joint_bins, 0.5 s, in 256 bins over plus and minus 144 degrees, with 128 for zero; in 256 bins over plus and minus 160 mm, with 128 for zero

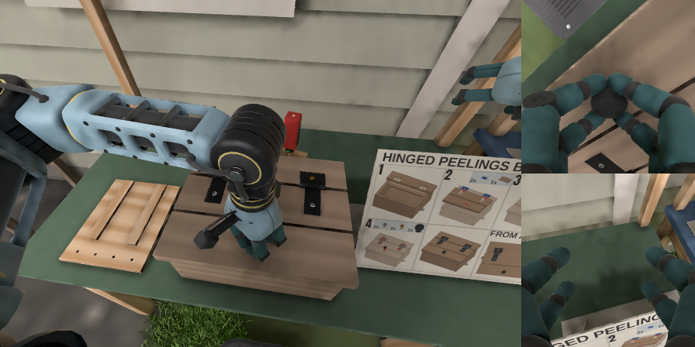R joints 69 68 -42 118 53 -89 140, 557 -343 362, 77 -18 -62, -22 -98 1, 65, tips 19 -41 131, 19 41 131, -19 41 131, -19 -41 131. L joints 97 31 -87 128 -81 92 148, 305 45 196, -1 0 -100, 64 77 -1, 0, tips 20 7 128, 19 -9 129, -19 -9 129, -19 12 130. Torso joints 675. Base. Head 8 49. Camera 130 10 580, 65 9 -76, 14 -99 0

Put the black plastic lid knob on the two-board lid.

128 128 128 128 128 128 128 151 128 128 128 128 128 128 128 128 128 128 128 128 128 128 128 128 127 128 128 0 128 128 128 128 128 128 128 128 128 128 128 128 128 128 128 128 128 128
